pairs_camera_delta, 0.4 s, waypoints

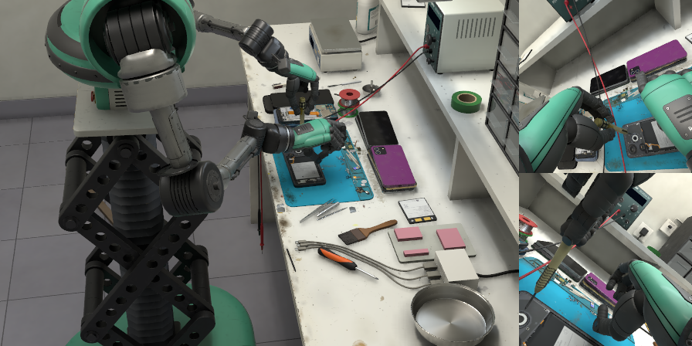R 173 -51 1919, 59 53 61, 74 -66 -15, 15, tips 17 26 106, 17 68 108, 7 44 74, -10 40 66, -21 39 59. L 98 -149 1941, 2 83 56, -91 24 -33, 6, tips 15 -36 125, 23 -57 125, 6 -58 125, -10 -41 61, -21 -40 55. Base. Camera 1888, -1 -81 -58

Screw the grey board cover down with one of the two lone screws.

R: position x=+0 y=+0 z=+0 grip=+1 thumb thumb_x=+0 thumb_y=-1 thumb_z=+0 index index_x=+0 index_y=+0 index_z=+0 middle middle_x=+0 middle_y=+0 middle_z=+0 ring ring_x=+0 ring_y=+0 ring_z=+0 little little_x=+0 little_y=+0 little_z=+0 | L: position x=+1 y=+1 z=-1 rotation rx=+0.7 ry=-12.4 rz=-8.6 grip=-6 thumb thumb_x=+0 thumb_y=-3 thumb_z=-1 index index_x=+0 index_y=+2 index_z=+0 middle middle_x=+0 middle_y=+1 middle_z=+0 ring ring_x=+0 ring_y=+0 ring_z=+0 little little_x=+0 little_y=+0 little_z=+0 | base forward=+0 left=+0 turn_left=+0.0
